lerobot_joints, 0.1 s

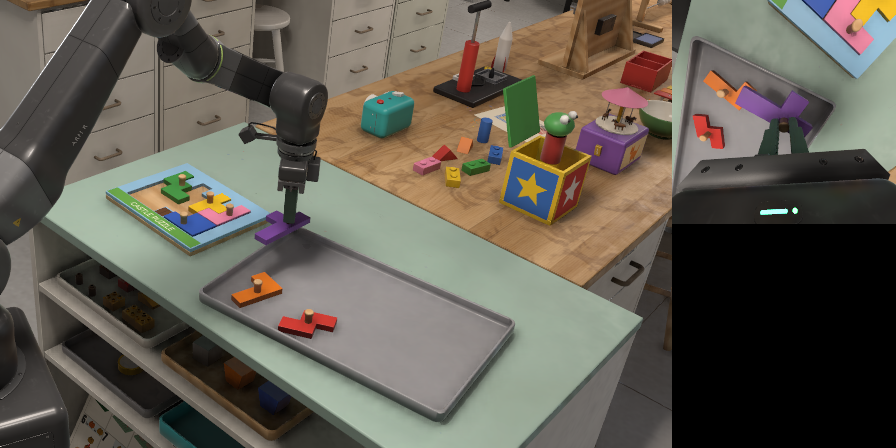R joints -23 56 62 0 61 56, 660 188 115, 0 0 -100, 54 84 0, 14. Torso joints 476. Base. Camera -29 -978 919, 48 71 -52, 86 -50 11
{"j1.pos": -23.4, "j2.pos": 56.4, "j3.pos": 62.1, "j4.pos": 0.0, "j5.pos": 61.5, "j6.pos": 56.3, "grip.pos": 13, "t1.pos": 476.1, "forward.pos": 0.0, "left.pos": 0.0, "turn_left.pos": 0.0}

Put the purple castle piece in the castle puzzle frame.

{"j1.pos": -29.0, "j2.pos": 55.8, "j3.pos": 63.4, "j4.pos": -0.1, "j5.pos": 60.8, "j6.pos": 44.0, "grip.pos": 0, "t1.pos": 476.1, "forward.pos": -0.2, "left.pos": 0.0, "turn_left.pos": 0.0}
